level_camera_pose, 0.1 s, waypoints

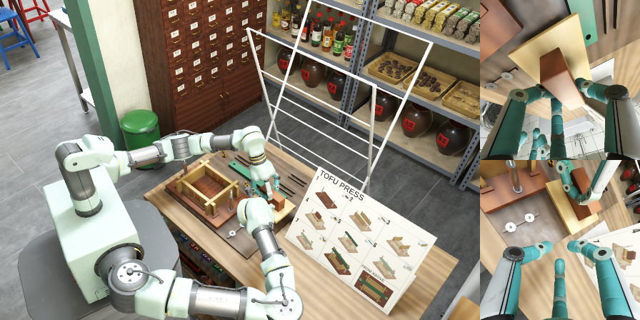R 85 1099 848, 18 83 52, 97 -7 -23, 29, tips 0 -22 146, 19 11 147, -19 11 147. L 114 1129 982, 29 91 -28, 70 0 72, 23, tips 0 34 146, 9 -9 141, -4 -9 141. Base. Camera 1243, 0 69 72, 100 -1 0
R521775462518583552597493477029t500500500i500500500m500500500 L529782496529591472570500572023t500500500i500500500m500500500 B500500500

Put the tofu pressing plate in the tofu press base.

R521775462518584552597493477029i500500499 L528776496529591472570500572008t500469486i502516497m501526491
